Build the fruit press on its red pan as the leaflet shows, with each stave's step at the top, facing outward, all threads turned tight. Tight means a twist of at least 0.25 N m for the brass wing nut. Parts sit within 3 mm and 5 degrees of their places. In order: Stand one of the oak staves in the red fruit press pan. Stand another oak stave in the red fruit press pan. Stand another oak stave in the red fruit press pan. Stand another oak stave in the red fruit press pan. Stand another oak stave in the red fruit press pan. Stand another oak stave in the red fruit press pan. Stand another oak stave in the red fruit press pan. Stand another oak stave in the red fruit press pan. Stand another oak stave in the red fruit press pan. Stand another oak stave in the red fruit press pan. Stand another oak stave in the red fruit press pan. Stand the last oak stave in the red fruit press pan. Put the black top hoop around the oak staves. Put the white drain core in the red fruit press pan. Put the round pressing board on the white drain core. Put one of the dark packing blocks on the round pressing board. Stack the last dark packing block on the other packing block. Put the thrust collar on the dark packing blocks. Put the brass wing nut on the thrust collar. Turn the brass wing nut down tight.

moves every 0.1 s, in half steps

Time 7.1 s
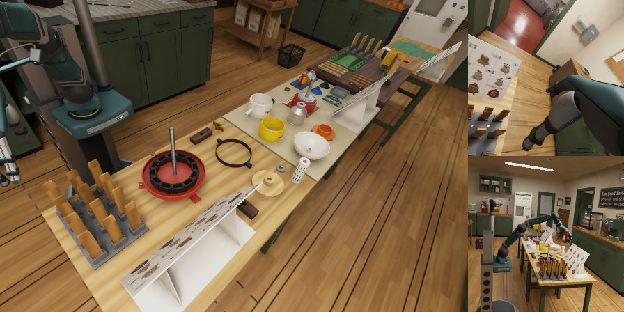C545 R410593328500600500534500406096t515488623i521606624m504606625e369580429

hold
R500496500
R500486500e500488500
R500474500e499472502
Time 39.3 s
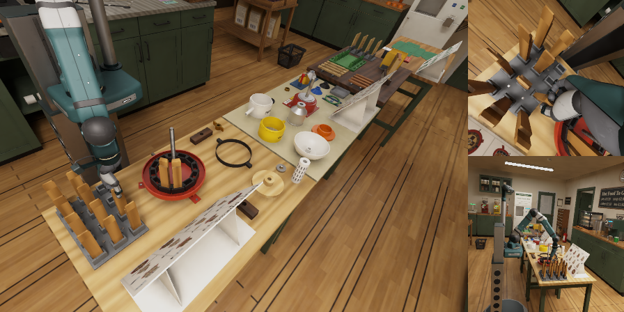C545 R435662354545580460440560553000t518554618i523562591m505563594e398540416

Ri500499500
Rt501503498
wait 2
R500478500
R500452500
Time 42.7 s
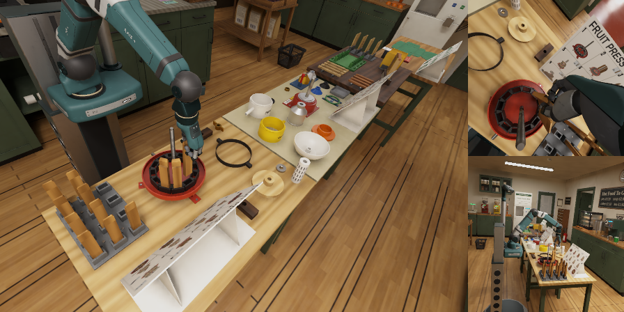C545 R478636392453579539561561449000t518553618i523562591m505563594e415542428

R498534499
hold
hold
hold
hold
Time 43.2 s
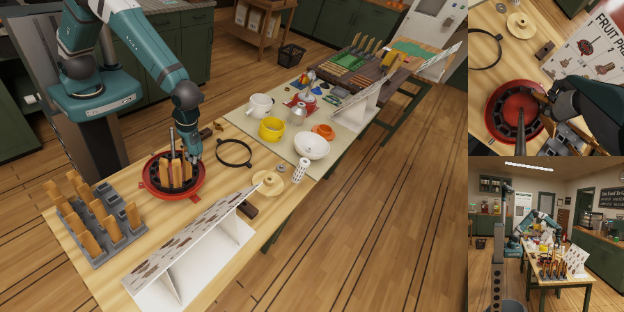C545 R478642392454580539561560449000t518553618i523562591m505563594e416543428

R502508497500502500500
R504518493
R504526493500502500500
R502526497
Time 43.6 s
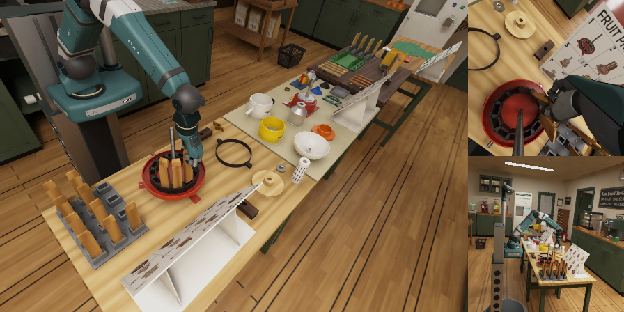C545 R478645391454580539561560448000t518553618i523562591m505563594e417545426

R499526502
R498528503500502500500
R499530506
R499528506500502500500
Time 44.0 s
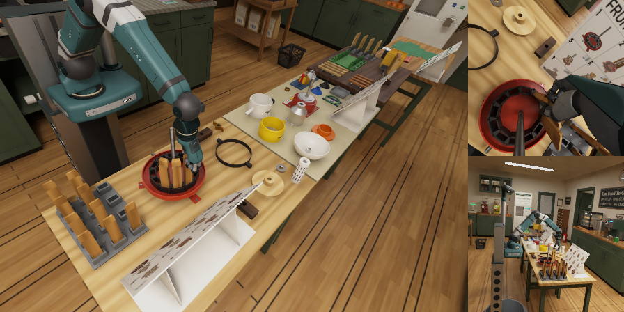C545 R478650391454580540560561448000t518553618i523562591m505563594e419546425

R500518504498502499500
hold
hold
R500500500500500500500t506491504
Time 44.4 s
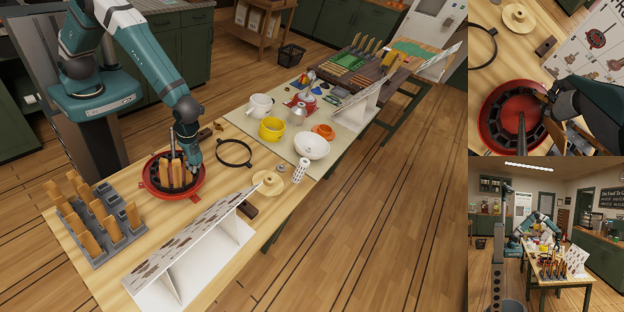C545 R478654392455580540560560447000t518553618i523562591m505563594e420547425

Rt505476508
Rt505471508
Rt500490504
Rt496508498
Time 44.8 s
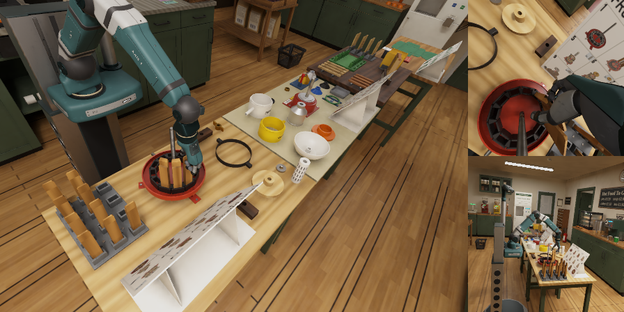C545 R478654392455580540560560447018t524529626i523561591m505563594e420547425

Rt494515497
Rt495511497
Rt497507498
Rt498502499
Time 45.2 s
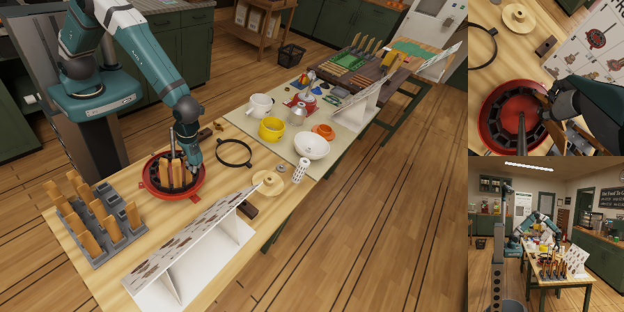C545 R478654392455580540560560447003t517544623i523561591m505563594e420547425

hold
Rt499500500
Rt500502499
R500496500
R500476500
R498450499500502500500t501502499
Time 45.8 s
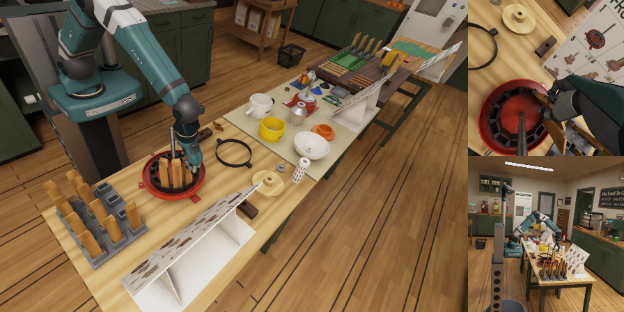C545 R478652392455580540560560447000t517547622i523561591m505563594e419546426

R492428493500516500500
R486422485500536500500
R477446471502568501500
R469476457502594501500
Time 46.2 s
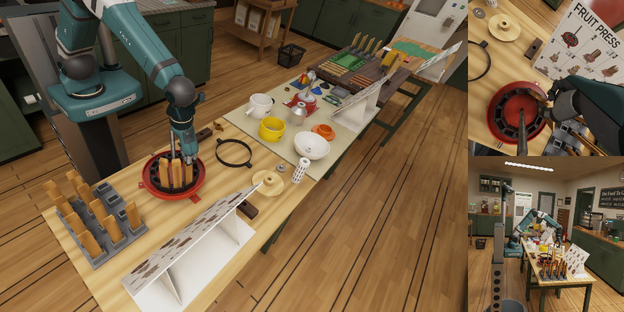C545 R476638389467580550544560433000t517548621i523561591m505563594e413541428

R462498449502610501500
R461500448500614500500
R462500446500614500500
R462500446500614500500
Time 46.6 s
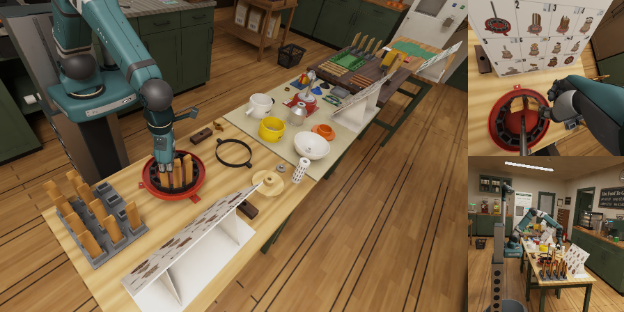C545 R470638379512580559484560422000t517548621i523561591m505563594e406539426

R463502444500612500500
R462500442500612500500
R460500441500612500500
R461500439500612500500
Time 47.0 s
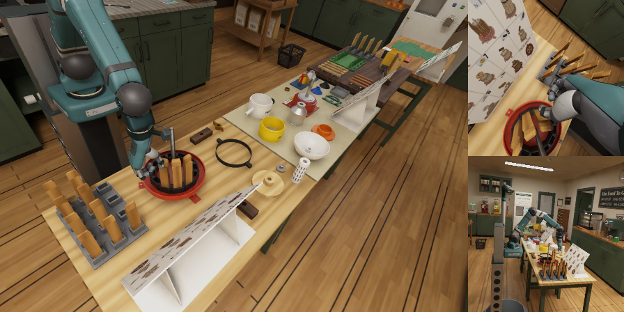C545 R463638366551580532432560457000t517548621i523561591m505563594e402538424

R461500439500610500500
R459500438500610500500
R455502438500610500500
R456506440500606500500
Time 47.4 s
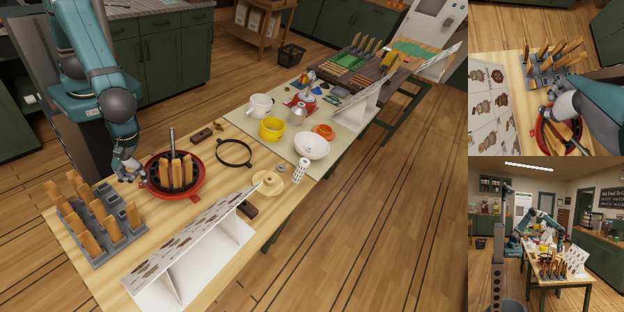C545 R455638352559580487422560517000t517548621i523561591m505563594e400539421

R462534449500590500500
R472566461500570500500
R483588477500540500500
R493590492
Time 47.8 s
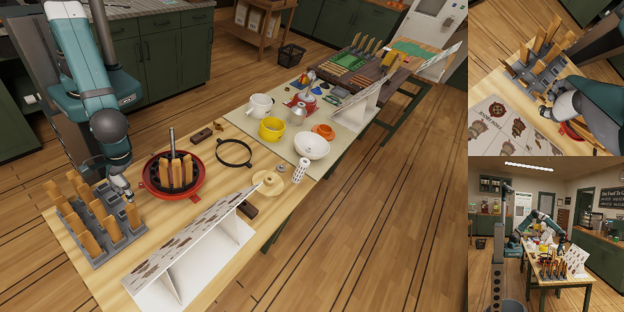C545 R449649342545580460440560553000t517548621i523561591m505563594e402544413

R497576501
R499556502
R499530502
hold
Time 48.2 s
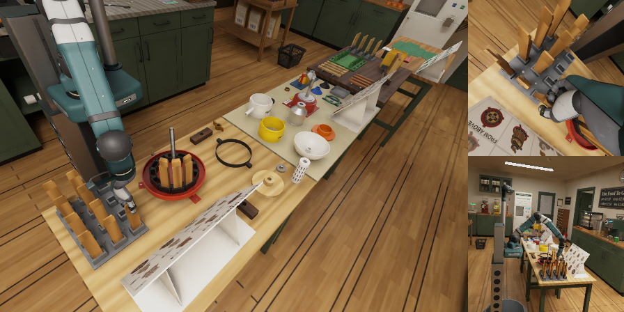C545 R448662342545580460441560553000t517548621i523561591m505563594e405548409

R500500500
hold
Rt501509496
hold
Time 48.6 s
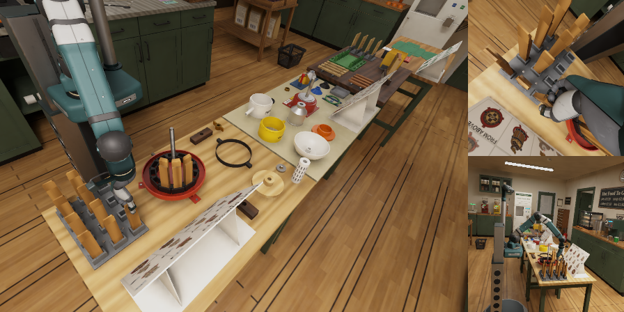C545 R448662342545580460441560553000t518550620i523561591m505563594e405548409

hold
Rt501505497
hold
Rt501504498
hold
Rt501503498
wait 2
R500478500
R500452500
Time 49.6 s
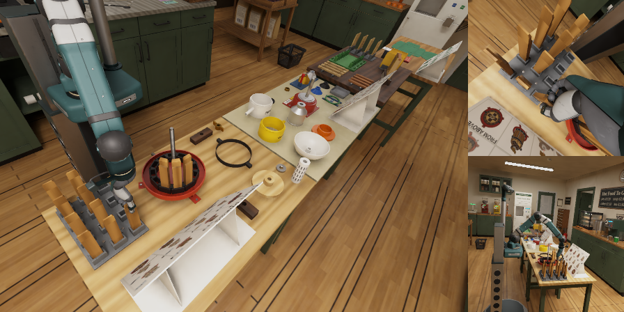C545 R448660342545580460441560553000t518553618i523562591m505563594e405548409

R500420500
R500400500
R502388501
R502384504500496500500
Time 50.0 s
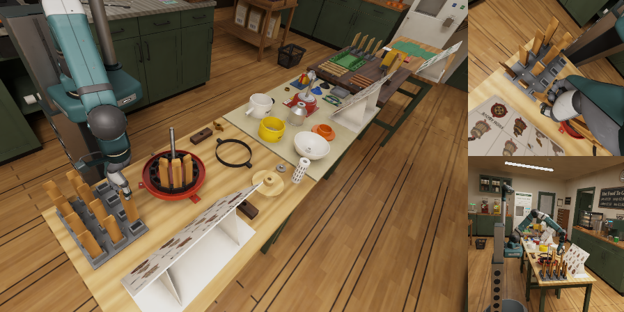C545 R448641342545580460441560553000t518553618i523562591m505563594e400541416

R509382512500480500500
R517386523502460501500
R527408541502430501500
R539434557500406500500
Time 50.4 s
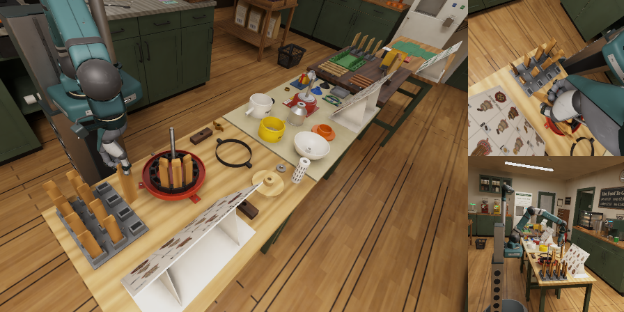C545 R452619348554580474428560535000t518553618i523562591m505563594e396536424

R544458564500392500500
R543472566500390500500
R540480564500388500500
R538478563500388500500
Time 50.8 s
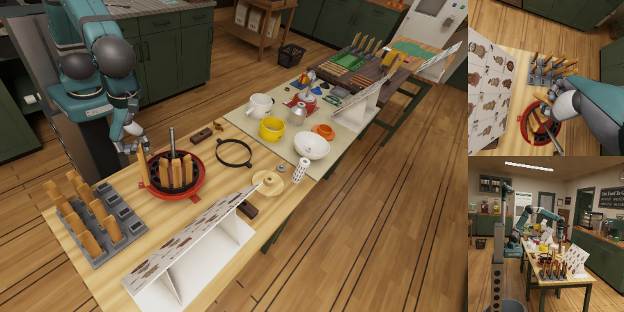C545 R461612363557580519424560475000t518553618i523562591m505563594e396533430

R538478563500388500500
R539478561500388500500
R538478558500386500500
R536480557500384500500
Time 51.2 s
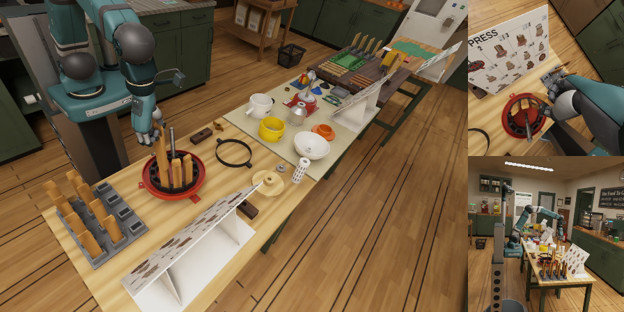C545 R468607377526580554465560428000t518553618i523562591m505563594e398533432

R535480556500384500500
R536478555500384500500
R537476553500384500500
R539480552500382500500
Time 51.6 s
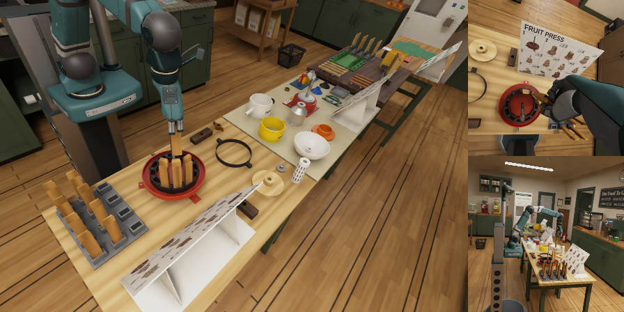C545 R473603388478580556529560426000t518553618i523562591m505563594e403535433

R540488550500382500500
R541500549500384500500
R536540541500400500500
R528580532500422500500
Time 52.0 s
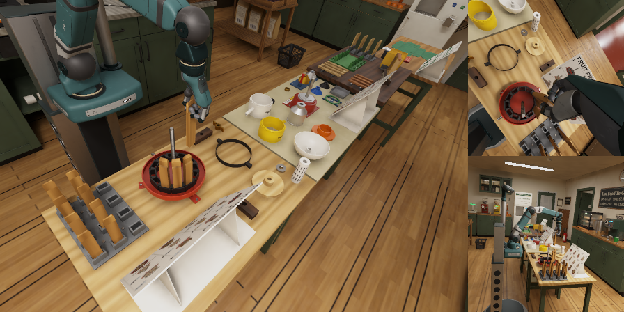C545 R479602396447580527571560463000t518553618i523562591m505563594e410537435

R515608518500454500500
R506618506500480500500
R500620500
R500614500
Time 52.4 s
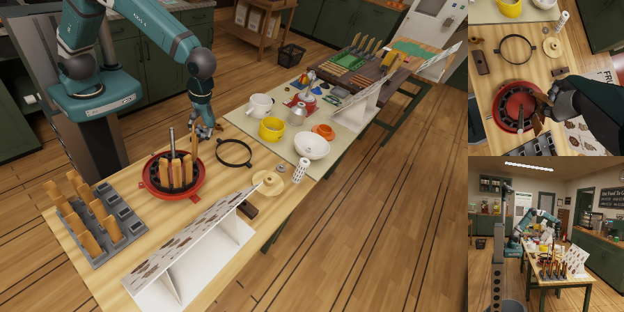C545 R482627399440579511578561486000t518553618i523562591m505563594e416541433

R500592500
R500566500
R498534499
R497512501
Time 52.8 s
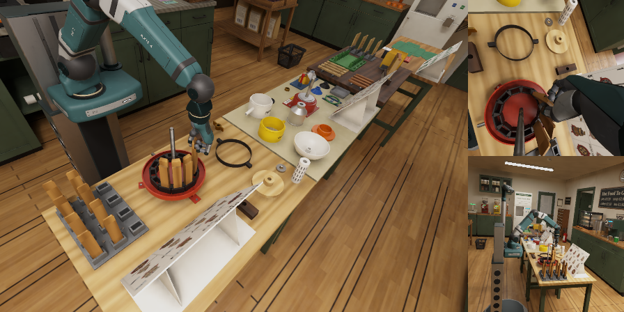C545 R482642399440580511578561485000t518553618i523562591m505563594e420544431

hold
hold
hold
R504510498
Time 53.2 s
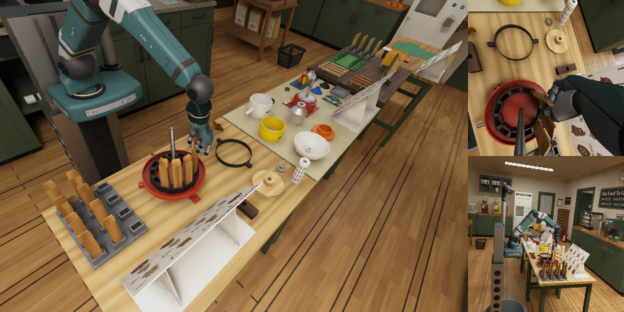C545 R482642399441580511578560485000t518553618i523562591m505563594e420544431

R505518496
R505524496
R501524498
R497526501
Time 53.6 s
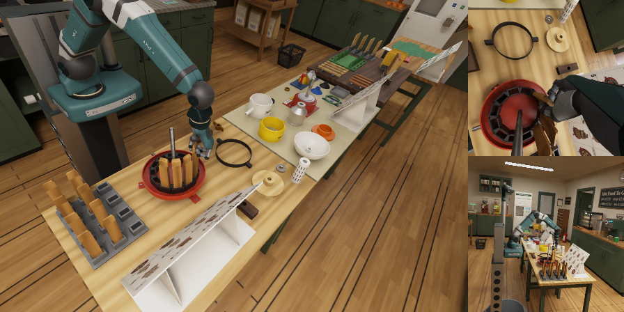C545 R483647398441580511578560485000t518553618i523562591m505563594e421546430

R495528504500502500500
R497528505
R496526507500502500500
R497516505
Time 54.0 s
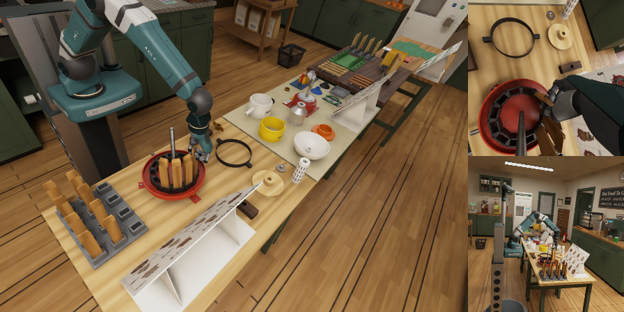C545 R482653399441580512578560484000t518553618i523562591m505563594e423547430

hold
hold
hold
Rt506483507
Rt505475509
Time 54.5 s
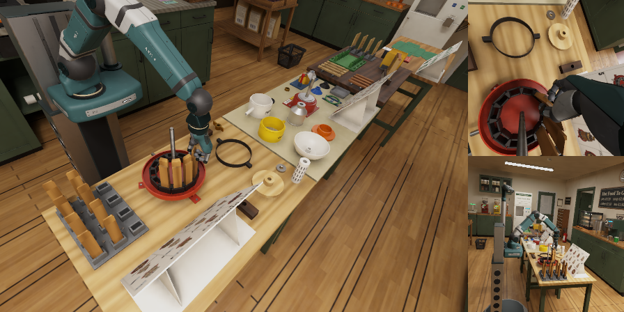C545 R482653399441580512578560484002t521546622i523561591m505563594e423547430

Rt506475507
Rt499499501
Rt495511497
Rt493513497
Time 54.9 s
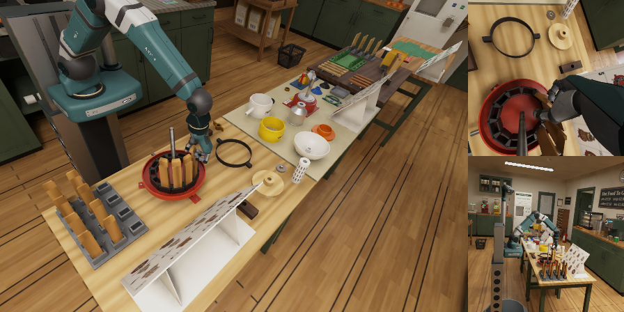C545 R482653399441580512578560484008t520539625i523561591m505563594e423547430

Rt495509497
hold
Rt499502499
hold
Rt500501499
Rt500502499
R498498499t500502499
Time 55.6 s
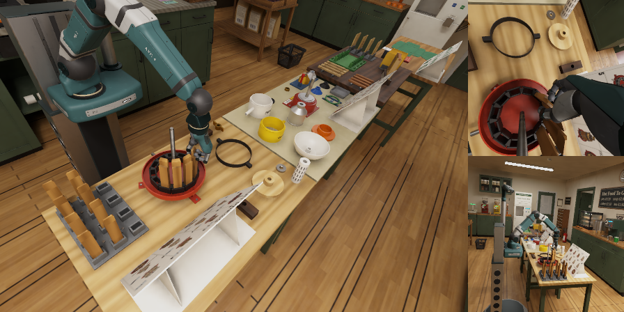C545 R482653399441580512578560484001t517546622i523561591m505563594e423547430

R498478499t500503499
R500452500
R500422500
R497406501500502500500
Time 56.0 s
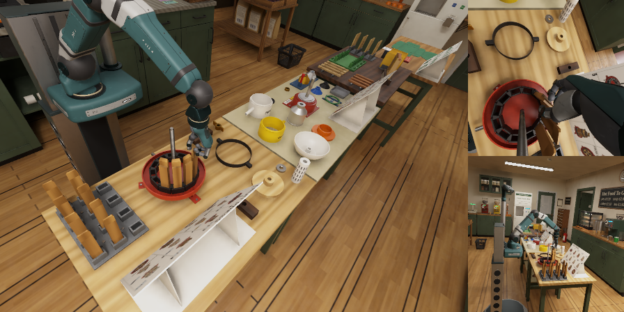C545 R482645399441580512578560484000t517549621i523561591m505563594e420544431

R492396498500508500500
R482400495500520500500
R460416489500544500500t500499500
R435440484502570501500
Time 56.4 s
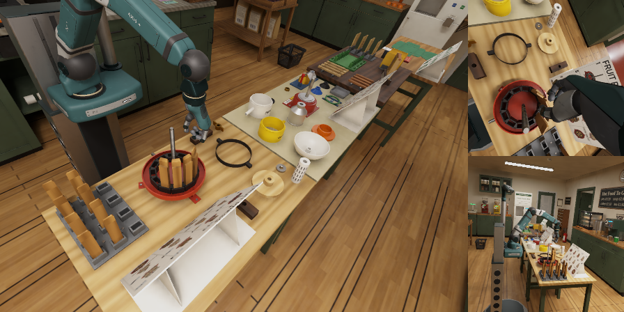C545 R478625399444580521575560472000t517549621i523561591m505563594e411538435

R418472479502592501500
R411500475502604501500
R409516474502608501500
R409520474500608500500
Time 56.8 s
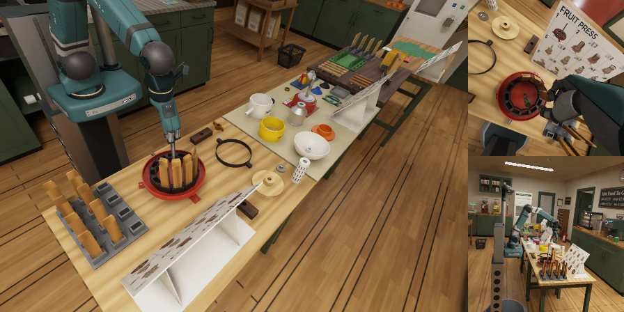C545 R461623395471580553539560430000t517548621i523561591m505563594e397532438

R409522474500608500500
R408522471500610500500
R410522468500610500500
R410522468500610500500
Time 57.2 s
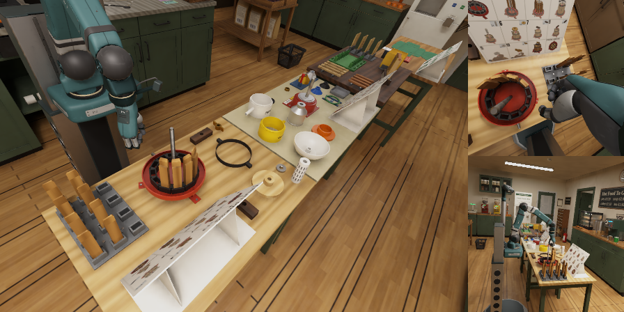C545 R445627390516580558479560423000t517548621i523561591m505563594e386528442

R409522467500612500500
R410522465500612500500
R409522462500612500500
R409524462502612501500
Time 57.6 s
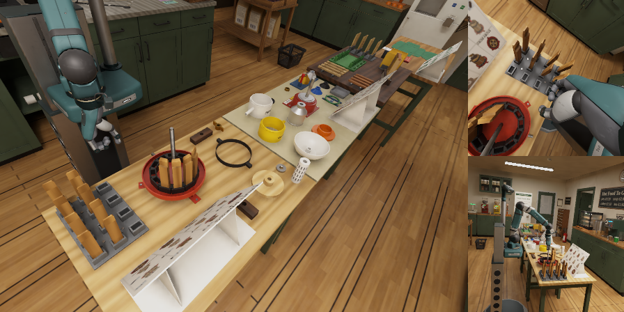C545 R427631382553580529430560461000t517548621i523561591m505563594e379527447

R405522460500614500500
R405522460500612500500
R404524462500612500500
R408532464500608500500
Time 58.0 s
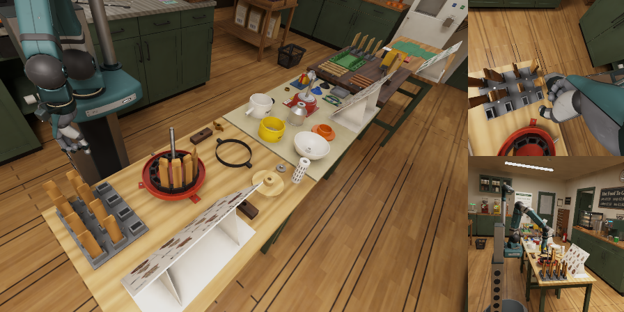C545 R408635372558580483424560523000t517548621i523561591m505563594e377527447

R427556470500584500500
R454580481500552500500
R480592491500524500500
R493588496500508500500
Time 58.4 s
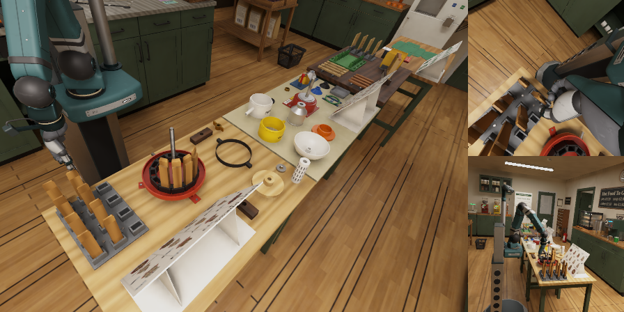C545 R397650367545580460440560553000t517548621i523561591m505563594e378529437

R500574500500502500500
R500554500
R500530500
R499512502
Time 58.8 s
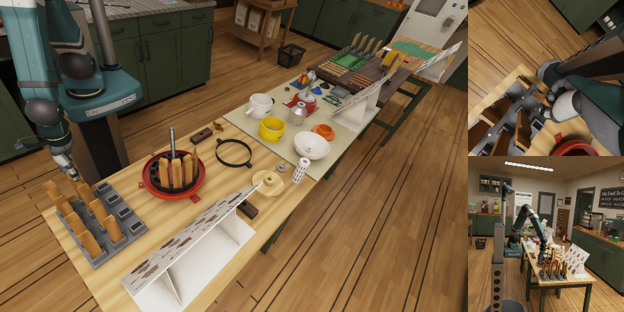C545 R397661367545580460440560553000t517548621i523561591m505563594e380532427

hold
hold
Rt502509496
hold
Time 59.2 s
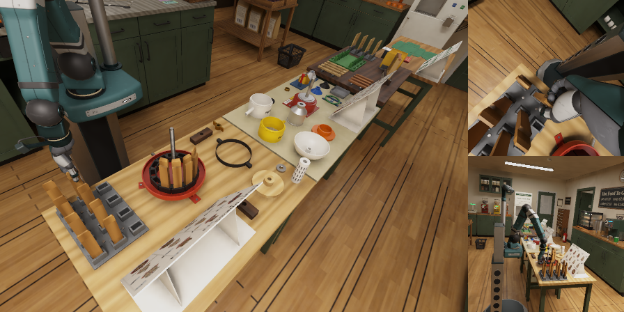C545 R396662367545580460441560553000t517550620i523561591m505563594e381532427

Rt502508496
Rt501507496
hold
Rt501507496
hold
Rt501507496
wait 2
R500476500
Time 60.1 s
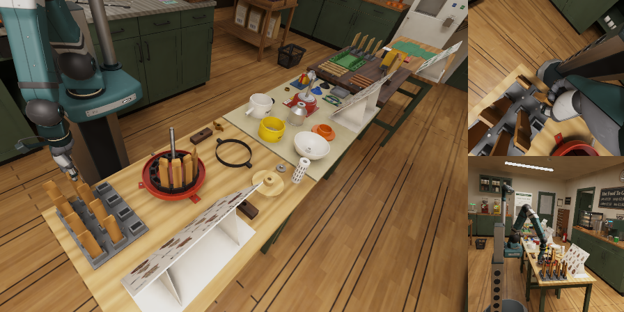C545 R396662367545580460440560553000t518554618i523562591m505563594e381532427

R500452500
R500426500
R500410500
R501398498
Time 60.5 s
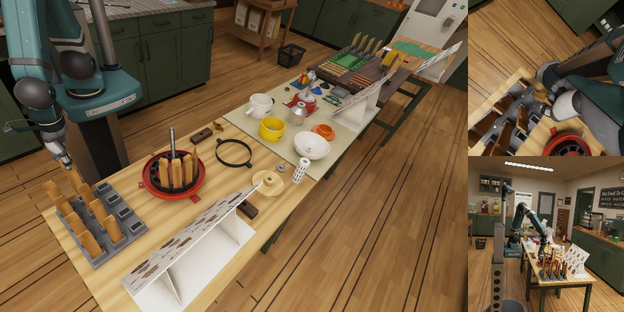C545 R396646367545580460441560553000t518554618i523562591m505563594e378528438

R501396498
R501394498
R501394498
R500394500
